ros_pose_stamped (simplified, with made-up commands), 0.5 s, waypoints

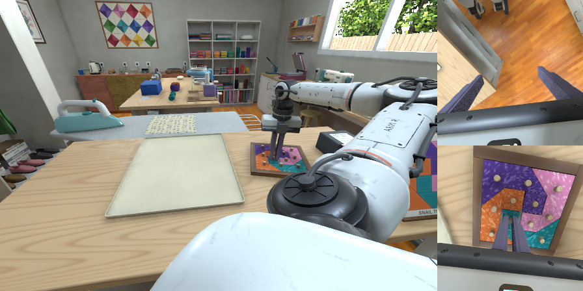R 116 -701 34, 0 0 -100, -97 -24 0, 9. L 492 182 362, 0 0 -100, 0 100 0, 128. Base. Head -68 30. Camera 104 -84 418, 32 -80 -50, -93 -37 0
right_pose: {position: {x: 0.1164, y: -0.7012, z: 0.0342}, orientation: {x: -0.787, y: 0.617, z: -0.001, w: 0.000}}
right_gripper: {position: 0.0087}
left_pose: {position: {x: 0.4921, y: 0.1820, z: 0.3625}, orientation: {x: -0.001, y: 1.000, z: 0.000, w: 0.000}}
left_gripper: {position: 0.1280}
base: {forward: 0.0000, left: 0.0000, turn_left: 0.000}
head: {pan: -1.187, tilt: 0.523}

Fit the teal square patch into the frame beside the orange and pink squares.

right_pose: {position: {x: 0.1164, y: -0.7012, z: 0.0322}, orientation: {x: -0.787, y: 0.617, z: -0.001, w: 0.000}}
right_gripper: {position: 0.0267}
